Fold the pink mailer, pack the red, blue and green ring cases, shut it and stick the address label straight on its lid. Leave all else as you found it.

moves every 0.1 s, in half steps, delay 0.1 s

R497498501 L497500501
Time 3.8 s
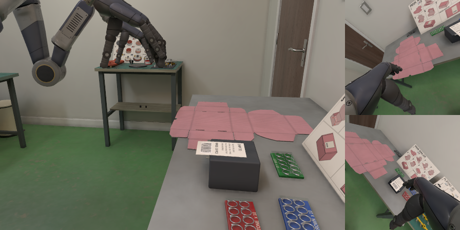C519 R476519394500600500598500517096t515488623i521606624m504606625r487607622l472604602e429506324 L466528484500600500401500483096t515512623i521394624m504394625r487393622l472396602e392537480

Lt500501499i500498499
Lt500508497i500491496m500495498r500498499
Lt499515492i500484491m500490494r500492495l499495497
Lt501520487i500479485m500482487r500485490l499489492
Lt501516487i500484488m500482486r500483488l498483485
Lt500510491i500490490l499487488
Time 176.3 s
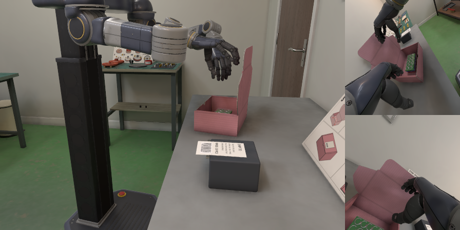C519 R545535486544588481581452465073t515503624i521591626m504591625r487591621l474590609e495510427 L546553535503599490487510599078t515499625i520407626m504406625r488408622l473408608e505519629

R505444487485500467500t500499500i500501500m500501500r500501500e500464494 L507506477502520501500t500497500i500507500m500505500r500505500l500504501
R505444487485500467500t500499500m500501500e501464498 L507506477504520501500t500497500i500503500m500505500
R504448489489500468500l500501500 L508506478504520500500t500497500i500503500m500505500r500505500l500505500
R501468492493500480500 L508506478504520500500t500497500i500503500m500505500
L507506477504520500500t500493500i500507500m500505500r500505500l500505500
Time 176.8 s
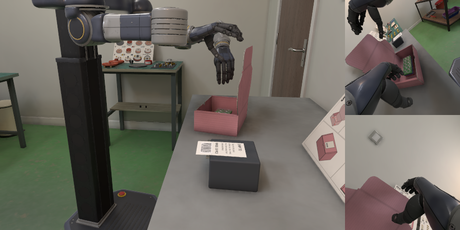C519 R548518482571564470559423475075t515502624i521592626m504592625r487592621l472594607e495501426 L549555528501600493509506599066t515495625i521412626m504415625r488415622l473414609e514519622

L507506477503520499500t500497500i500503500m500505500
L507506477503520499500t500494500i500504500m500505500r500505500l500505500e530494466
L504508478504520500500t500497500i500504500m500504500e530490466
L506508479504520500500t500493500m500505500r500505500l500505500
L506510479504520501500t500496500i500505500
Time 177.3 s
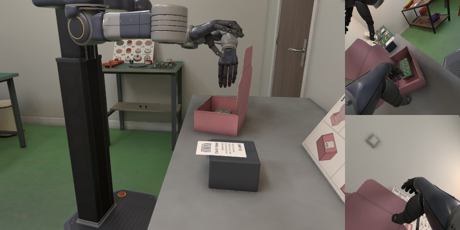C519 R548516481572562469557421476075t515502624i521592626m504592625r487592621l473593608e495500426 L551558522500600497528503596051t515487625i521419626m504422626r488422622l473421609e523518613

L506512479503518499500t500496500i500506500m500505500r500505500l500504500
L504518482503516499500t500495500i500506500l500503500
L502524488502512501500i500507500m500505500r500505500l500505500
L501534492502506501500t500495500
L500538496t500495500e501514492
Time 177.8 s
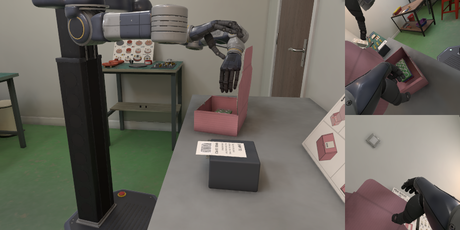C519 R548517481572562469557421476075t515502624i521592626m504592625r487592621l473593608e495500426 L553562517499600500543501590036t515480625i521428626m504429626r488429622l473427609e528519605

L498526499501502498500t500492498i500505498m500502499
Lt500497500i500501500m500501500
hold
hold
R498498499
hold
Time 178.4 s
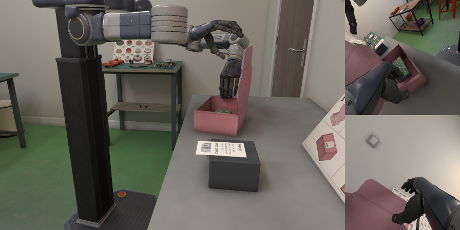C519 R548516481572562469557421476075t515502624i521592626m504592625r487592621l473593608e495500426 L553568517500600500545500590028t515475625i521432626m504432625r488431622l473429609e528521604

L496498499
hold
hold
L498498499
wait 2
R525506503 L500506500t500496499i500504499m500501499r500503500l500502500
R552514505500502500500 L500516500t501490498i500506499m500503499r500505500l500505500
R562518506500504500500e511508515 L502520501500502500500t500497499i500502499m500501500
R557516507e511502517 L503518503t500491498i500505499m500502500r500505500l500505500
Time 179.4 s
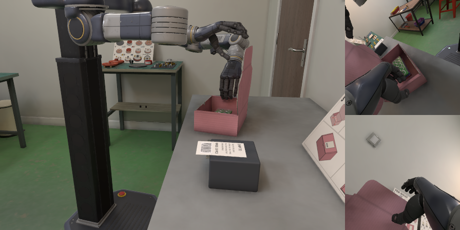C519 R554518482572562468557421475075t515502624i521592626m504592625r487592621l473593608e496501427 L553570517500600500544500590021t515471624i521435625m504433625r488433622l473431609e528522603

R533510504 L501516503500502500500t499501501i500502501m500502501
R508502501 L500512500t500500501i500502501m500504500
R496498499501500498500 L498506499t500503501i500499500m500502500r500502500l500502500
R496498499 Lt501492498i500505498m500501499r500503500l500503500
Lt502483494i499509497m500503498l500502500
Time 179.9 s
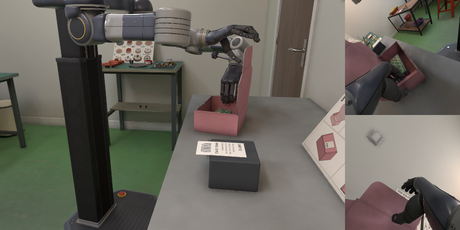C519 R562520483572562468556421475075t515502624i521592626m504592625r487592621l473593608e497502429 L554574517500600500546500589015t515468624i521438626m504437625r488438622l472436609e528524603

Lt501483494i499510497m500504498r500503500l500503500
Lt502482492i499512496m500505498
Lt502480491i500514495m500505499r500504498
Li500515495r500505498
Lt502480491l500501500
Lt502479490i499515494m500505498r500503499
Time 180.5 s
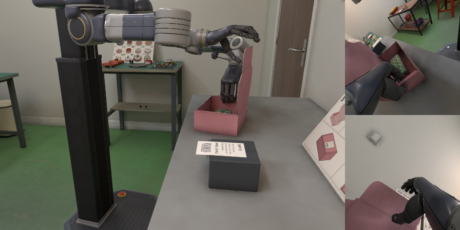C519 R562520483572562468556421474075t515502624i521592626m504592625r487592621l473593608e497502429 L554574517500600500546500589004t516460622i521441625m504441624r487442621l472442609e528524603

Lt502478490i499515494r501503499l500502500
Lr501504499
R498502499r500498500l500499500 L498500499
R503520497497500497500t500506500i500498500m500498500 L498508499
R508538495497500492500t500503500i500497500m500497500r500496500l500498501 L498514499
R508540495497500490500t500505500m500498500 L497514501
R508532495495500490500t501513500i499492500m500495500r500495500l499499500
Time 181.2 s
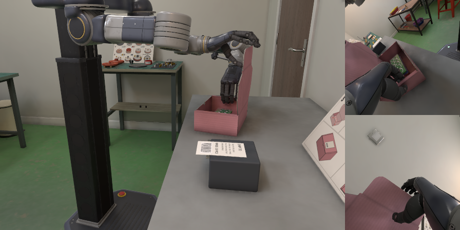C519 R563526482574558466553419476070t515505625i521590626m504590625r487589621l473589609e498504429 L554574517500600500546500589004t516460622i521441625m504441623r488443622l472443609e528524603

R508522495495500490500t500501500i499500500m500499500
R506514496495500490500t500506500i500496500m500497500r500495500l499500500e502504505
R506514496495500490500t500505500i500496500m500496500l500498501e503504508
R506518496495500490500r500495500e503508508
R508522497497500490500i500496500m500497500r500496500l500495502
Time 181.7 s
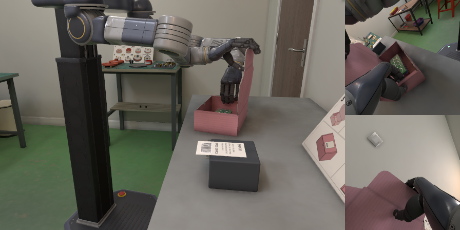C519 R566530481580548464544412481057t515513625i521585625m504585625r487583621l472595607e498507431 L554574517500600500546500589004t516460622i521441625m504441623r488443622l472443609e528524603

R508528495497500490500m500498500l500499500
R511534493498500489500i500495500l500499500
R511540493497500490500t500503499l500498501 L500514500
R511546493497500492500t500503499i500492500l499498501
R513538494497498490500t500503499m500499499
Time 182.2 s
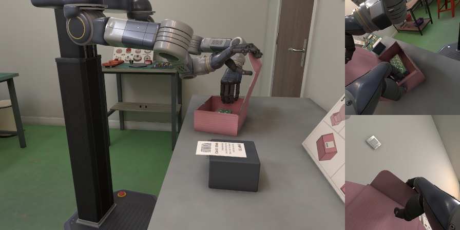C519 R568534480584538461534407485051t516518624i521586625m504582625r487580621l473598606e499510433 L554574517500600500546500589004t516460622i521441625m504441623r488443622l472443609e528524602

R508524497t500507499i500490500m500495499r500499500
Rt500508499i500490500r500499500l500499501
Rt500508499i500490500m500495500r500498500 L497514501
Rt500508499i500491499m500495500
R500500500500500500500t500508499i500491499m500495500r500498500l500501499 L500500500500500500500
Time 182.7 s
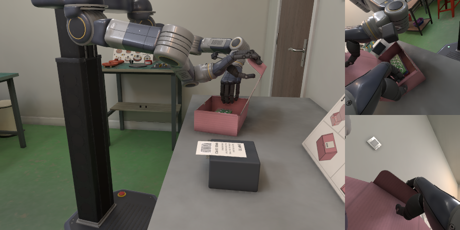C519 R569537479586534462531406486034t516528623i521576625m504577625r487578621l472597606e499513434 L554574517500600500546500589004t516460622i521441625m504441623r488443622l472443609e528524602

Rt500508498i500491499m500495499r500498500l500502499
Rt500507498i500490499m500494499r500498500l500491503
Rt501507498i500490499m500494499r500498500l500489504
Rt501506499i500490499m500494500r500498500l500491503
Rt499483504i500502501m500502501r500497500l500492501
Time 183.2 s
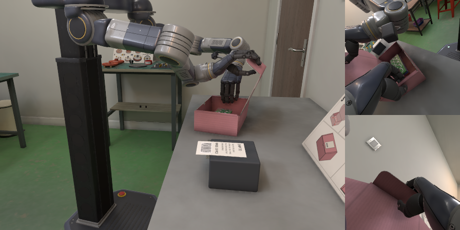C519 R569537480586533462530406486016t516539620i521570625m504570624r487576621l472589609e499513434 L554574517500600499546500589004t516460622i521441625m504441624r488442622l472443609e528525603

Rt498479504i500506501m500505501r500499500l500489500
R499512497i500507501m500506501r500501500l500490500 L498508499
R500514496501502503500m500503500r500501500l499492500 L498516499t502479491i499516494r500504498
Rt500498500i500501500m499500500l500492499 L498516499
R501506496i500499499m500499499l500493499
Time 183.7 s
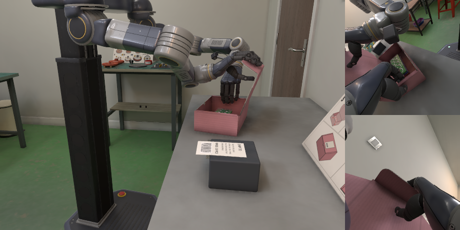C519 R569538480585534461531406486041t514520624i521576626m504575625r487575621l472577609e499514434 L554574517500600499546501589004t516460622i520442625m504441623r488443621l472443609e527525603

Ri500498499m500499500
hold
R500500496501500503500t500497500i500502500m500503500r500503500l500498500 Lt501483493i500512496m500504499r500503499
R494480500508498514500l500499501 L500514500t500493498i500505499m500501500r500501500
R487454501514498525500t500496500i500503500m500503500r500504500l500503501 L500512500t500501500i499500500m500499500r501500500
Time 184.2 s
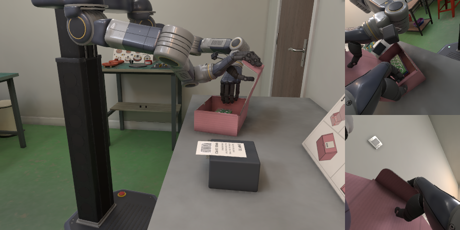C519 R569538480585537461534407486043t515518624i521576625m504576625r487576621l473574608e499514434 L554574517500600499546501589004t516461622i521441625m504442623r487443621l472443609e527525602

R470442489515498529500r500502500l500504501e481456459 L500510500t500499500i500501500m500500499r501500500
R454440470513498528500l500504501e469452446 L498502499t500499500i500500499m500500499r500500499l500499500
R440446450512498524500l500504500e451456426 Lt500500499i500499499m500499500r499498500l500498500
R433458434514498518500t501501500i500499500r500499500l500502500e435468418 L496494500t500502499i500497499m500497500r499496500l500496500
R442478433522496515500 L498492499t500503499i500496500m500496500r500496500l500496500
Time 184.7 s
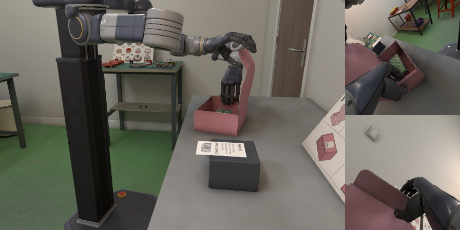C519 R558525472573561469556421476048t514515624i521578625m504578625r487579621l473580609e492503421 L554575517500600500546500589008t516463623i520439625m504440623r487441621l472441609e527525602

R456498441529494513500i500500501l500499500 L498490499t500505500i500496500m500496500r500495500l500495500
R468514449533494510500t500505500i500498500m500499500r500499500e413522437 L497472501t500508502i500496501m500496502r500493500l500492500
R476522457536494507500t500502500m500498500r500498500l500498500e411528447 L499448508t499508502i500495501m500495502r500493500l500491500
R479524460536494507500t500504500i500497500e408530455 L507440537t499507502i501495501m500495502r500494500l500492500
R479524460534494506500t500500501i500499500m500498500e403530461 L516444566500498500500i501497500r500497500
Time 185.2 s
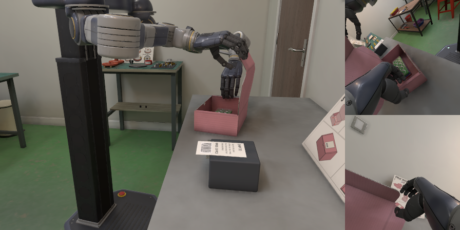C519 R548527458567574494566437458042t515519624i521576625m504577625r487577621l473579609e468506401 L555567518500600500546500589024t515472624i520432625m504433625r487431621l472430609e528522603

R478524462534494506500t500503500i500499500m500499500r500499500e402532472 L520452572498490506500t500504500i500497500m500497500r500498500l500497500
R478524462536494507500t499500500m500498500r500498500l500498500e396528476 L524462562495482509500i500499500
R479526460536492507500e398522487 L521474540491474512500t500502500i500499500m500498500r500499500
R479526458534492506500i500499500e403514496 L516482519490470515500
R479526460534494506500t501504500i500498500r500499500e409506498 L514486508490470515500t500501500
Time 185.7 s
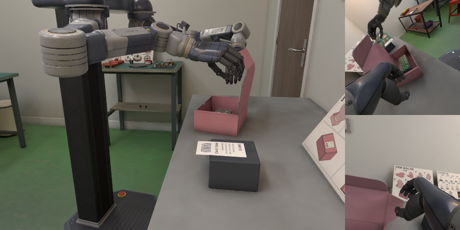C519 R542534448561576523572459445039t515520624i521574625m504574625r488575621l473577609e440513394 L561556533493600494531508595033t515477624i521429625m504429625r487429621l472426609e523519613

R479528460536494507500t500502500i500498500m500498500r500498500l500498500e419494504 L511488504491468514500
R484530462536492507500t501505499i500498500e434484505 L510490502489468513500
R493528463534492506500t500502500i500498500m500498500r500498500e454470502 L510490502488470515500i500499500r500499500l500499500
R519528473524496505500t500503500r500497500l500497500e501480496 L512492502488468515500
R549526484512498502500t501512498i500494499m500497499e543502493 L514490503491468514500
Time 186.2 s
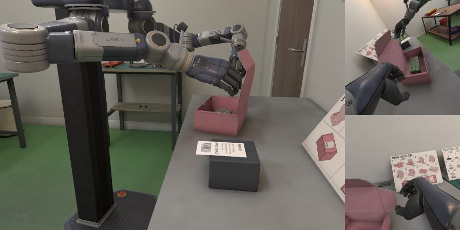C519 R539542438554567550578482439032t515524624i521571625m504572625r488572621l473575609e420511395 L564553533483596480500520598034t515478624i521429625m504429625r487428621l472426609e518522617

R540516496t500501500i500499500m500499500e542510497 L512490502491470514500
R513504500t500507498i500495499m500497499e517506500 L510490502488470515500
R497498501t499494501i500501501m500499501e504500500 L507490503488468515500
Re503498499 L507488503489468513500
L509490504489468513500
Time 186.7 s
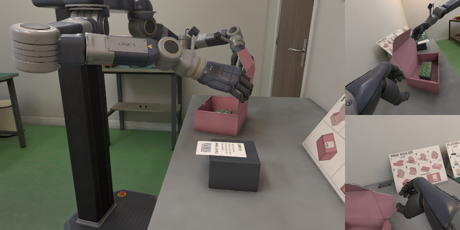C519 R545545437554566553578485440025t515529623i521568625m504569625r488570621l473572609e426511394 L567550533478591465467527590034t515478624i521428625m504429625r487428621l472426609e513526621

R499500502 L509492504489468513500e480506514
L510490502489470513500
L510490502488470515500
L507490503488468515500
L507490503491468514500
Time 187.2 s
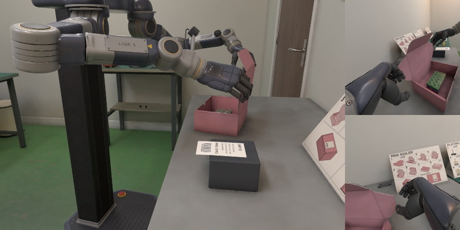C519 R545545438553566553578485440029t515525624i521569626m504569626r488570621l473572609e426511394 L570548533479583448438530573034t515478624i521428625m504429625r487427621l472426609e506528625

L507490503491470514500e482494514
L508490501489470513500e484492513
L508490501489468513500e484490513
L508490501488468515500e486486514
L508490501488470515500
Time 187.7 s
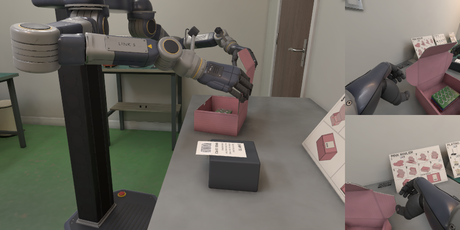C519 R545545438554566553578485440029t515525624i521569626m504569626r488570621l473572609e426511394 L574545533486575435416526548034t515478624i521428625m504429625r487427621l472426609e501527629

L508490501490468515500
L511492498491468514500
L516496491491470514500t500498500i500503500m500502500r500503500l500503500
L529504475491478512500t501495499e535458492
L540512462493486506500t500498500i500502500
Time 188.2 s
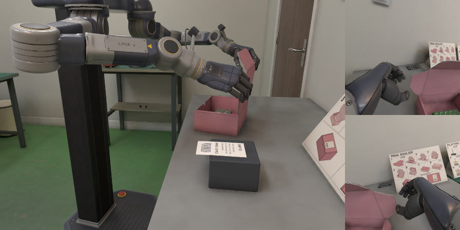C519 R545545438554566553578485440029t515525624i521569626m504569626r488570621l473572609e426511394 L578543531497567426403517519032t515477624i521430625m504429625r487429621l472427609e500518632

L530510471t500495499i500503499m500502499
Lt500501501i501500500m500501500
L497498501i500499500
Lm500499500
Lt500501500
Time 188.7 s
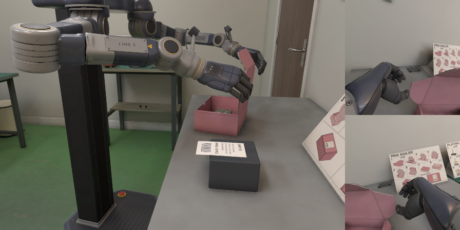C519 R545545438554566553578485440029t515525624i521569626m504569626r488570621l473572609e426511394 L583544526499565424402515515029t515475625i521431625m504431625r487430621l472428609e507515629

hold
L500500500
hold
L497500501
hold
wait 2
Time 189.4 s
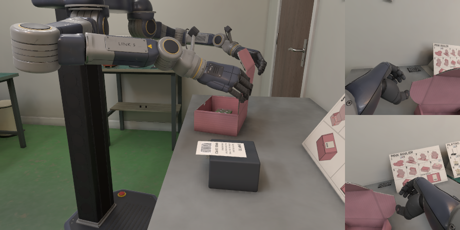C519 R545545438554566553578485440029t515525624i521569626m504569626r488570621l473572609e426511394 L584545526499565424402515515030t515476624i521430625m504430625r487430621l472428609e507515629

R505500515501500498500t500502500i500497500m500499500r500497500l499497500 L493500485t500498500r500502500l500502500
R511502532500500496500t501506499i500495499m500498499r500495500l499495500 L486502469499498497500t500493499i500502500m500501500r500505500l500505500
R514504537498500495500t501500500i500498499m500499499 L482502463498498495500t500495500i500504500m500504500
R513502535498502495500t500504499i500497499m500498499r500495500l500495500e529542509 L483502466498500495500t500496500i500504500r500505500l500505500
R509502527t500500501i500498501m500498501r500497500e523528507 L485502473t500497500i500504500m500504500
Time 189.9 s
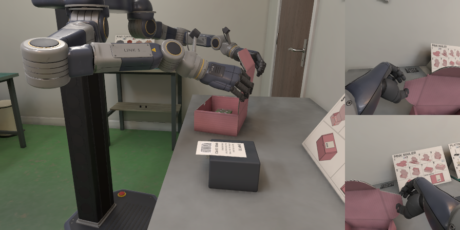C519 R548546444555565552578482440024t515528624i521565625m504568625r488565621l472568609e429519395 L581545520501565424403518514022t515471624i521433625m504433625r487435621l472433609e509515627

R506500517499500497500t500502501i500497501m500496501 L491500484499500497500t500498500i500504500m500504500
R501500509t500502500m500496500 Lt500498499i500501500m500501500
Rt500504499i500497499m500499499 L496498499t500493498i500503499m500501499
R497498501t500509498i500495498m500498499 Lt500499500i500501500m500500501
Rt500501500i500498499m500499500r500495500l500496500 Lt500496499i500503499m500502500r500504500l500504500
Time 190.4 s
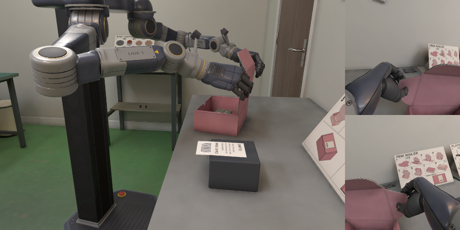C519 R550546447557564552577480440015t515532624i521561625m504564625r488563621l472565609e433523396 L580546517501564423403519514013t515465623i521438625m504436624r487438621l472436609e510519626

Rt500503499i500498500r500494500l500494500 Lt500500502i500503501m500504501r500505500l500505500
Rt500500501i500498501m500496501 Lt500499501m500505500r500505500l501506500
Rr500495500l500494500 Lt500499501i500503501m500505500r500505500l501506500
Rt500501501i500496500m500495500r500495500l500495500 Lt500495500i500506500m500506500r500505500l500506500
Rt500503501i500495500m500494500r500495500l500495500 Li500506500m500505500r500505500l500505500
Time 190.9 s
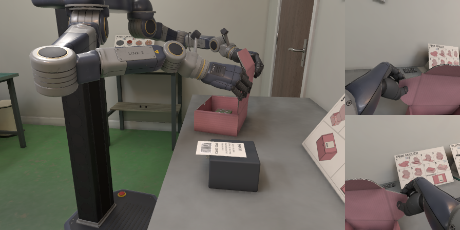C519 R550546447557564552577481440008t515535624i521557625m504559626r487556622l472557609e433523396 L580546517501564423403519514007t515464624i521442626m504442625r487444622l473443609e510519626

Rt500504500i500495500m500494500r500496500 Lt500495500i500507500m500505500r500504500
R499500502t500505500i500495500m500495500r500499500 Lt500497499i500503499m500501499r500505500l500503500
Rt500504499i500498499m500499499r500498499l500497500 Lt501491497i500505498m500501499r501501499
Rt501509497i500496498m500499499r500497499 Lt501485494i499507496m500501498r501502499
Rt501514495i499493497m500498498 L498500499t501484494m500502499
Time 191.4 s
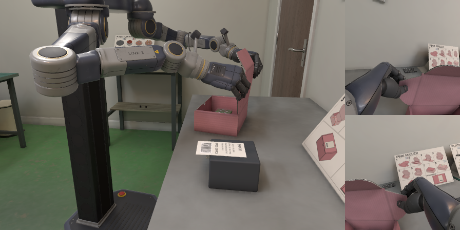C519 R550546447557564552577480440001t515538625i521553626m504553625r487552622l472552609e433523396 L580546517501564423403519514000t515461625i521446626m504446625r487448622l472449609e510519626

Rt501514495i499493497r501497499 Li499508497m500504499r500502499l500501500
Rt501514495i499491497m500496498r501496498l500499500 Li499509497
hold
R498498499r501497499
Rm501497499
